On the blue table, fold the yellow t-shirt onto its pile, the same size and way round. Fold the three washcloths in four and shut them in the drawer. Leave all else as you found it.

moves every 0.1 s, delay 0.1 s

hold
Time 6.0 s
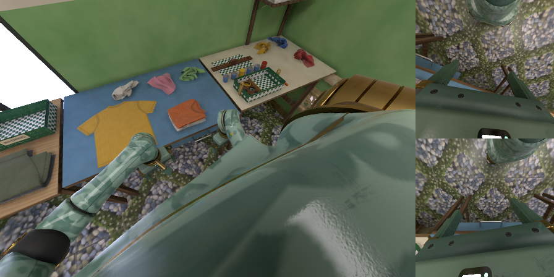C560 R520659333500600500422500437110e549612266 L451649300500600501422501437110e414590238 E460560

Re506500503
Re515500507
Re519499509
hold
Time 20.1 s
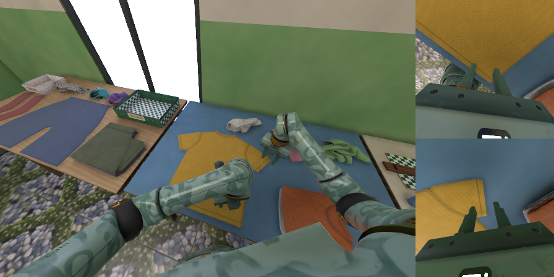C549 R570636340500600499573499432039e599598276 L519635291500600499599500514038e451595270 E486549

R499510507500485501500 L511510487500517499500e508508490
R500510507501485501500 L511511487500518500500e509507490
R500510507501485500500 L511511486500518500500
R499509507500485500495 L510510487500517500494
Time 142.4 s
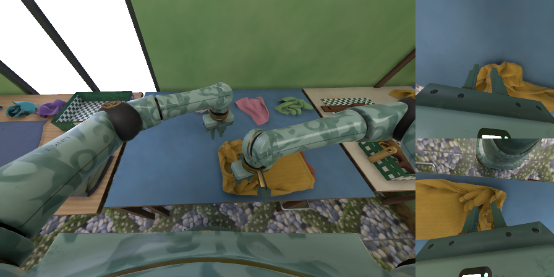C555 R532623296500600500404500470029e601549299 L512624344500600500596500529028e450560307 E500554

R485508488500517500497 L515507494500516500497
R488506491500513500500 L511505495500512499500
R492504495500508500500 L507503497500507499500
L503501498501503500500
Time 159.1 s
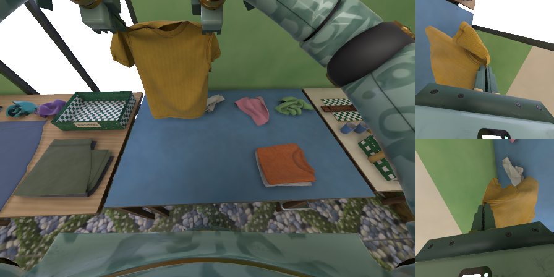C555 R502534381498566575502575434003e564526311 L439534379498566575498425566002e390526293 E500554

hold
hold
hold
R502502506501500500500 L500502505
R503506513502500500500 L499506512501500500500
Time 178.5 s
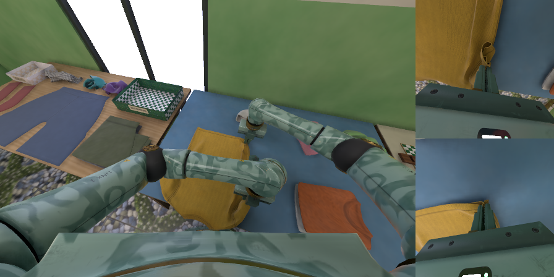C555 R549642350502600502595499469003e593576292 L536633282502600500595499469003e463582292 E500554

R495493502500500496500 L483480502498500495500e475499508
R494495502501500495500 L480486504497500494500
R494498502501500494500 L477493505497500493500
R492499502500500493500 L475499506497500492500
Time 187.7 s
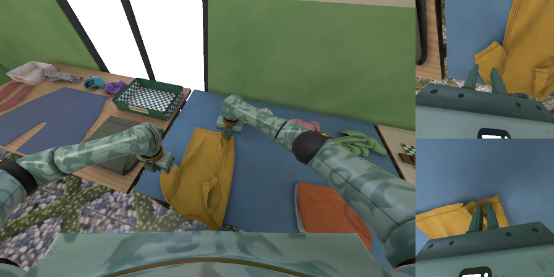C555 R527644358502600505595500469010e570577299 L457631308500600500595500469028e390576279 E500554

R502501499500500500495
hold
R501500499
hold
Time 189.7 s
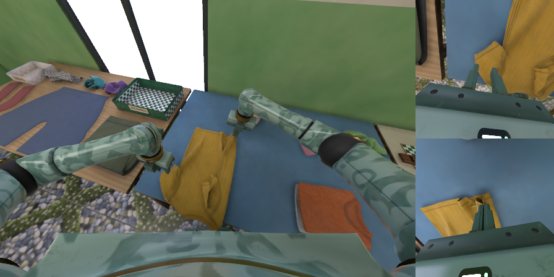C555 R536633356492599508595510469001e585576296 L457631308500600500595500469028e390576279 E500554

R520495494501500503500
R520497494
R519498494500500502500
R515498495
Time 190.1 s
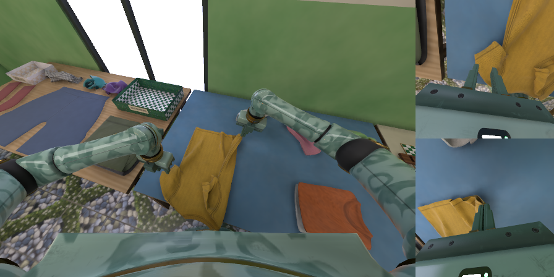C555 R544631353489599509594513469001e595575292 L457631308500600500595500469028e390576279 E500554

R509499497
R504500498
hold
hold
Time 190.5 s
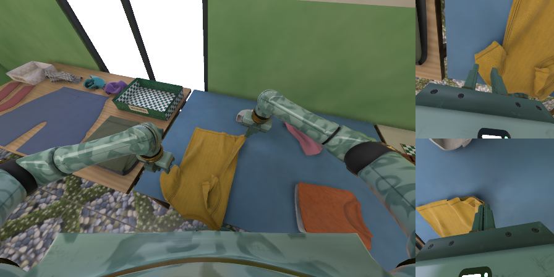C555 R548631352488599509594515469001e599575289 L457631308500600500595500469028e390576279 E500554

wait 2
R501503500499500497500
R501507500498500494500
R499507500497500490500
R495505501496500487500
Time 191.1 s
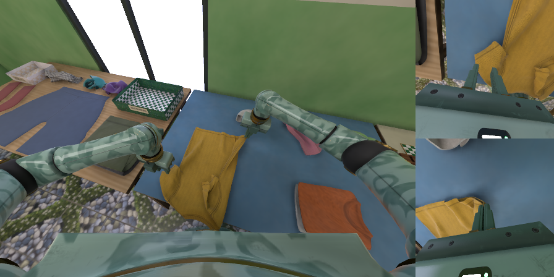C555 R548633352492599507595510469001e597575291 L457631308500600500595500469028e390576279 E500554

R491503503497500487500
R487502504498500489500
R486502504498500490500
R486503504498500490500
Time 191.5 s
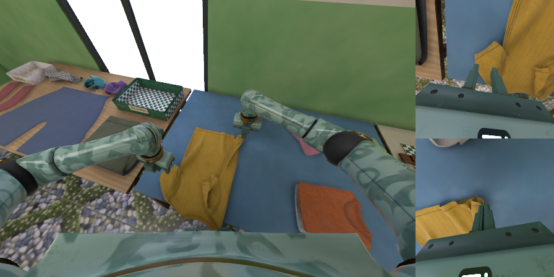C555 R544635353510599502595491469001e586573297 L457631308500600500595500469028e390576279 E500554

R486504504498500490500
R487505504498500490500
R488506504498500490500
R488506504498500491500
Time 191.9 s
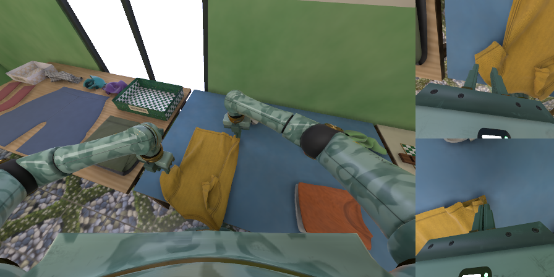C555 R538637355525597498592476469001e571572302 L457631308500600500595500469028e390576279 E500554

R488507504498500491500
R489509504499500491500
R492507503500500493500
R495504501500500496500
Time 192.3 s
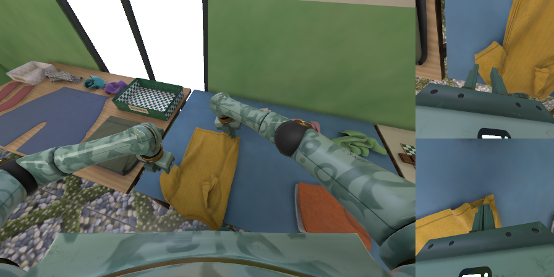C555 R533640357538592495588462470001e553571303 L457631308500600500595500469028e390576279 E500554

hold
hold
R500500500
hold
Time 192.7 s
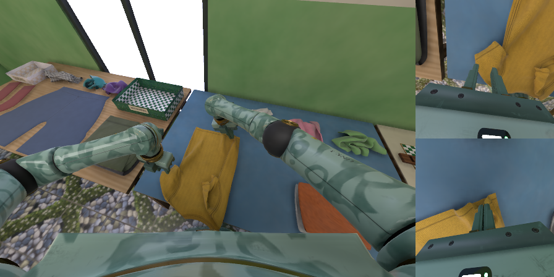C555 R532641357541591494586459470001e547570302 L457631308500600500595500469028e390576279 E500554

R500500500
R498501501501500501500
R495501501501500502500
R494501501501499503500
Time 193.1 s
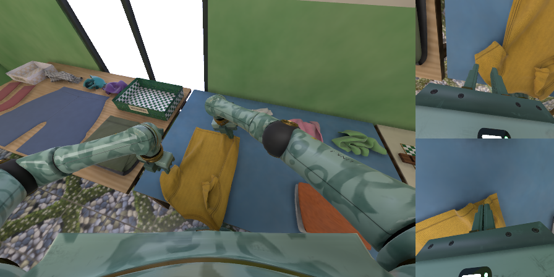C555 R531642358540591495587460470001e547570302 L457631308500600500595500469028e390576279 E500554

R495501501501499503514
R496500501501500502511
R497499501501500502519
R495497501501500505500
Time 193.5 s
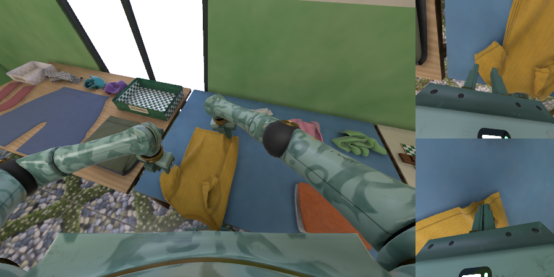C555 R529642358537593497588464470001e547570302 L457631308500600500595500469028e390576279 E500554

R493496501502500507500
R491493502502500509500
R489489503503500510500
R484483505504500511500
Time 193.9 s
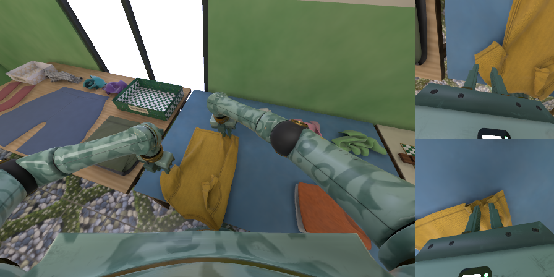C555 R526640359526597500592475469020e553571303 L457631308500600500595500469028e390576279 E500554

R479480505503499512500
R474481506503499511500
R472486507503500510500
R476492504503500508500
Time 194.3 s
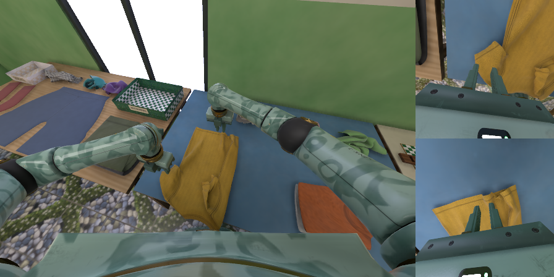C555 R516632362510599505595492469020e557569304 L457631308500600500595500469028e390576279 E500554

R483497501502500506500
R492499500
hold
hold
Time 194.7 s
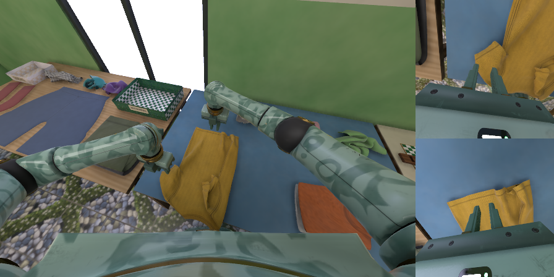C555 R510631363503600507595500469020e555569304 L457631308500600500595500469028e390576279 E500554

R500500500
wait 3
L502500498 B501501500
L504500497 B502503500
L506500497 B503506501
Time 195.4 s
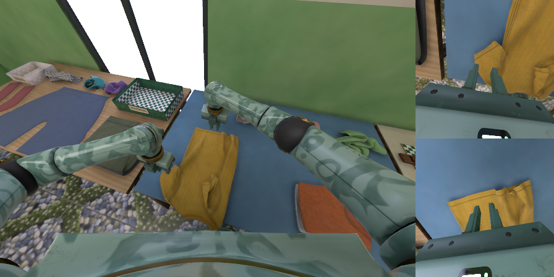C555 R510631363503600507595500469020e555569304 L458631307500600500595500469028e390576279 E500554

L508499496 B504508501
L510499495 B505510501
L513500494500501500500 B506511501
L513500493 B507512501
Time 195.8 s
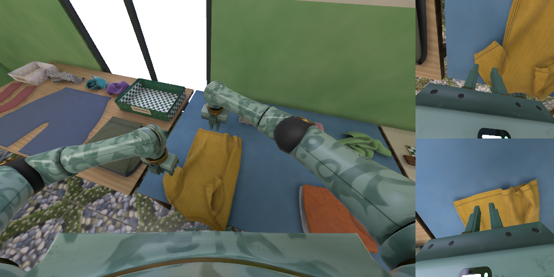C555 R510631363503600507595500469020e556569304 L462631306500600500595500469028e393577281 E500554

L514499493 B507513501
L513499493 B507513502
L513500493 B507512502
L513500494 B507511501
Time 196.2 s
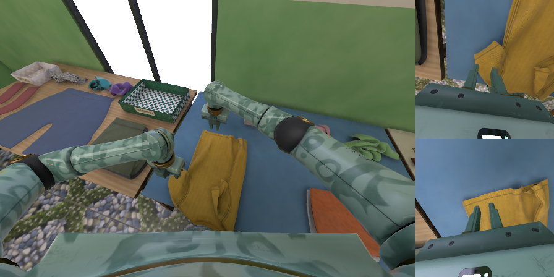C555 R510631363503600507595500469020e556569303 L468631303500600500595500469028e398579283 E500554

L512500494 B506511501
L509499495500501500500 B505509501
L507499496 B504507501
L506499497 B502505500
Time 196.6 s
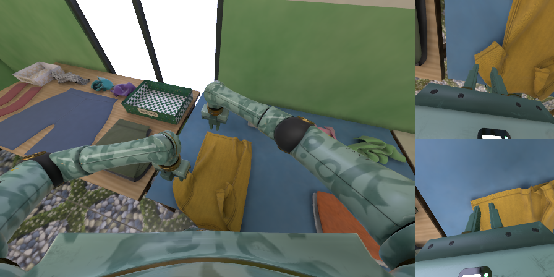C555 R510631363503600507595499469020e556569304 L472631300500600500595500468028e402580285 E500554

hold
hold
hold
hold
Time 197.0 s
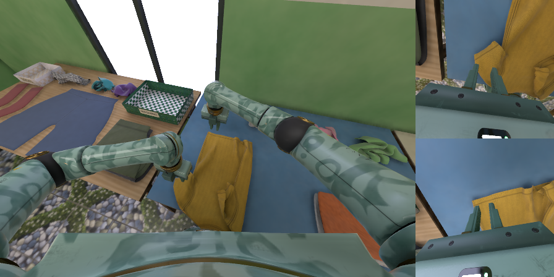C555 R510631363503600507595500469020e555569304 L473631300500600500595500468028e402580286 E500554

R499501500 L499501500500500500496
R495505499 L497505500
R491510499 L496510500500500500496
R489513499500501500500 L494513501
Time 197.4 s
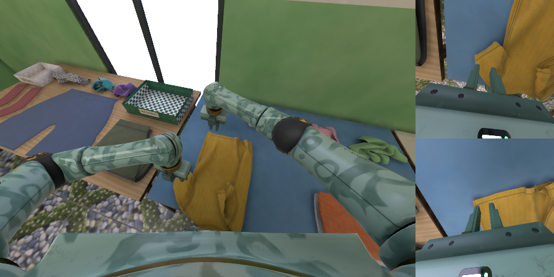C555 R508633363503600507595500469020e554569304 L472632300500600500595500468020e401580286 E500554

R489512499 L494513501
R493507500 L496508500
L499502500
hold
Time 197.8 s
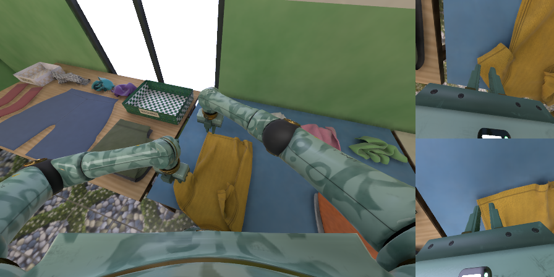C555 R505637363503600507595499468020e547569303 L470637300500600500595500468020e400583283 E500554

hold
R500507499 L500507499
R500514498 L500514498
R499517498 L500517498
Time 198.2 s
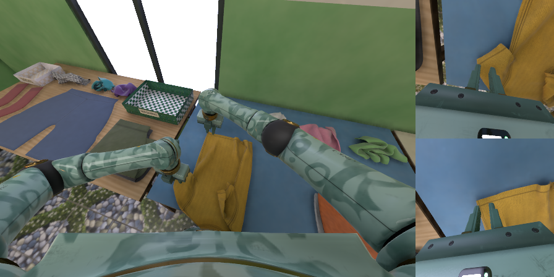C555 R505639363503600507595499468020e546570302 L471639301500600500595500468020e400583282 E500554

R499516498 L500516499
R500509498501500500500 L499510499
R500502499
R501500500
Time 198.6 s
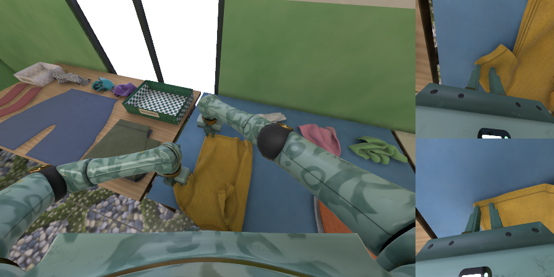C555 R505644362503600508595500468020e544571301 L470645300500600500595500468020e401586280 E500554

hold
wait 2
R500501500
R500504500 L500501500
R500505500
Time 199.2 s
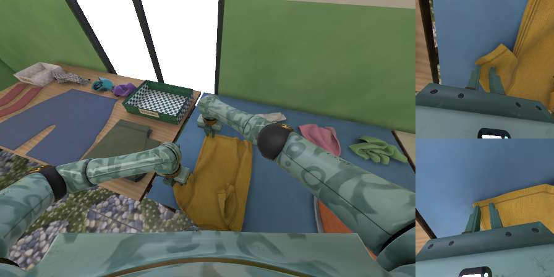C555 R504645362503600508595500468020e543571301 L470644300500600500595500468020e401586280 E500554

R500507500 L500501499
R501509500 L500501500
hold
R501507500 L500502501
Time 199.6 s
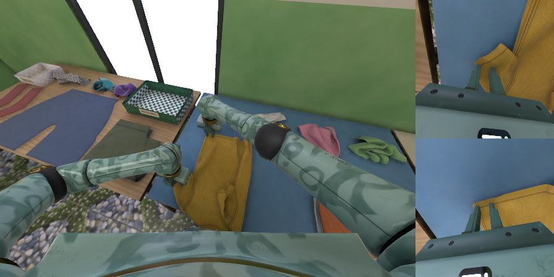C554 R504645363503600508595500468020e542571301 L470645300500600500595500468020e401586280 E500554

hold
R501506500
hold
R501505500500500500496 L500501501500500500497
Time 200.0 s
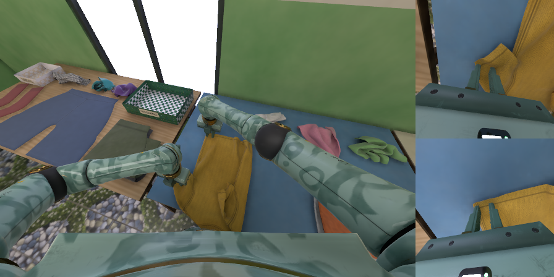C555 R504645363503600507595500468020e542571301 L470645300500600500595500468020e401586280 E500554

R502506499 L501501501
R502506499500500500497 L502501500500500500496
R503506499 L502502500
R504506499500501500496 L502502500500500500497
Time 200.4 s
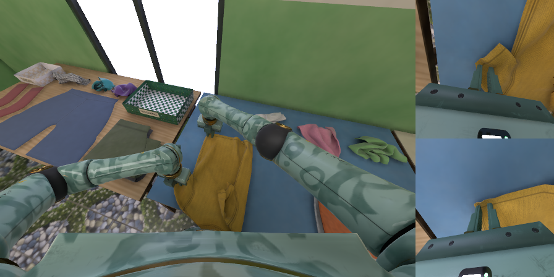C555 R505645363502600507595500469014e542571301 L471645300500600500595500468013e401587280 E500554

R504506498 L502501499
R504506498500500500497 L502501499500500501497
R505506498
R505507498500500499497 L503502500499500500497
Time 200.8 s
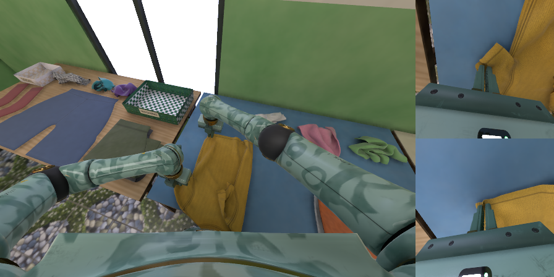C555 R505645363502600508595501468006e545572301 L472645300500600500595500468005e402587280 E500554

R505507498
R505507498 L503501499
R506507498
hold
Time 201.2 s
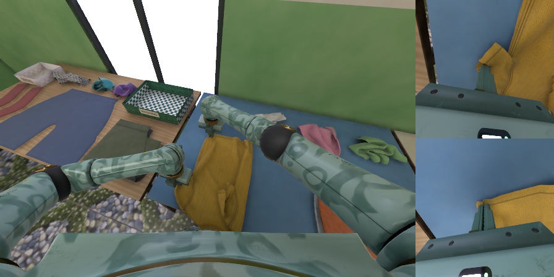C555 R506645362502600508595501468002e546572301 L472645300500600500595500468000e403587280 E500554

L502502500
hold
L501501500
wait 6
L501497499
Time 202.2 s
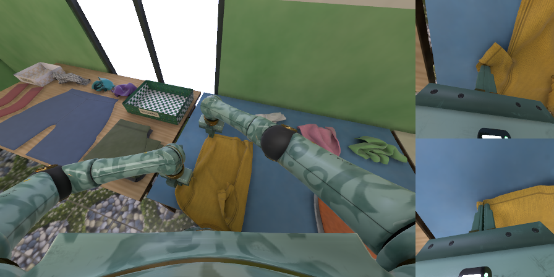C555 R506645362502600508595501468002e547573301 L473645300500600500595500468000e403587281 E500554

L501493499501500500516
L501493500
L502494499500500500527
L503497499
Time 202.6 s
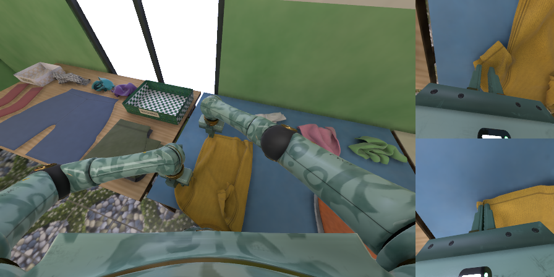C555 R506645362502600508595501468002e547573301 L473643299500600501595500468016e403586281 E500554

L503501499
L501505499
L500507499
hold
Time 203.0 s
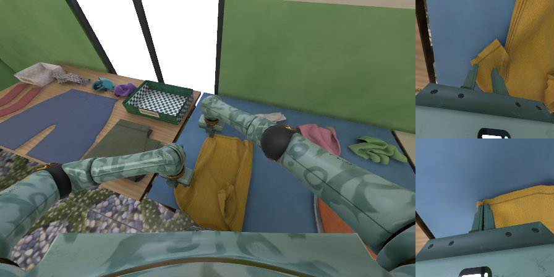C555 R506645362502600508595501468002e547573301 L474643299500600500595500468030e403587281 E500554

hold
L501500501
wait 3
L500501500
L500502500
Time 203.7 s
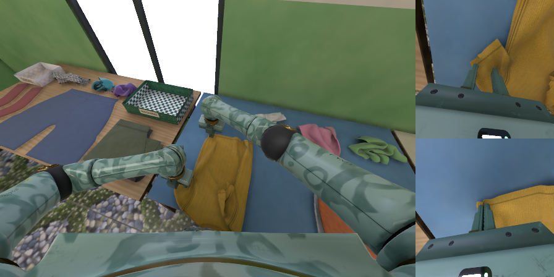C555 R506645362502600508595501468002e547573301 L474644299500600500595500468030e403587281 E500554

L500503500
L500503501
L500502501
L500502500
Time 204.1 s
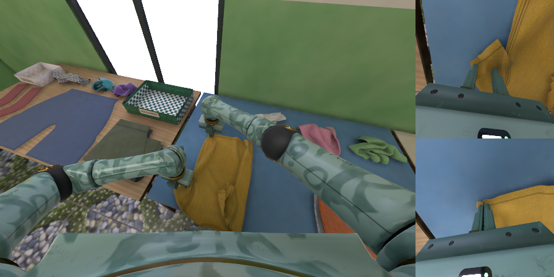C555 R506645362502600508595501468002e547573301 L474645299500600500595500468030e403587281 E500554

L500503500
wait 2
L500502500500500500495
L501502500
L502502500500500500496
L503502499
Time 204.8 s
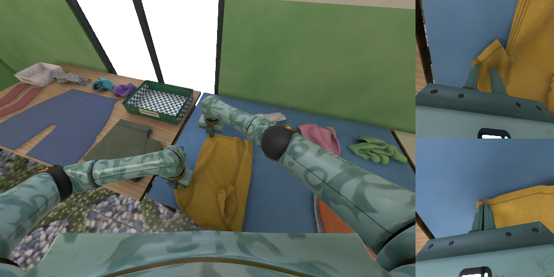C555 R506645362502600508595501468002e547573301 L474645299500600501595500468025e404587281 E500554

L503503499499500500496
hold
L503502499500500500496
hold
